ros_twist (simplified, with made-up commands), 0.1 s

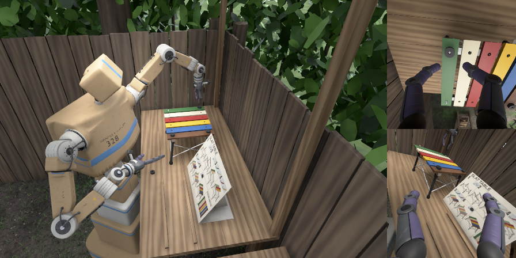R 275 2 292, 23 95 -22, 91 -13 39, 126, tips 0 -74 146, 0 74 147. L 304 643 295, 2 1 -100, 60 -80 0, 45, tips 0 31 146, 0 -30 147. Base. Camera 790 -780 1151, -27 75 -60, 94 35 1

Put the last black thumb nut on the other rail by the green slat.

right_twist: {linear: {x: -0.004, y: -0.003, z: 0.001}, angular: {x: 0.00, y: 0.00, z: 0.00}}
right_gripper: {position: 0.126}
right_thumb: {thumb_x: 0.000, thumb_y: 0.000, thumb_z: 0.000}
right_index: {index_x: 0.000, index_y: 0.000, index_z: 0.000}
left_twist: {linear: {x: -0.071, y: -0.082, z: 0.066}, angular: {x: -0.02, y: -0.01, z: 0.63}}
left_gripper: {position: 0.045}
left_thumb: {thumb_x: 0.000, thumb_y: 0.000, thumb_z: 0.000}
left_index: {index_x: 0.000, index_y: 0.000, index_z: 0.000}
cmd_vel: {linear: {x: 0.000, y: 0.000}, angular: {z: 0.00}}
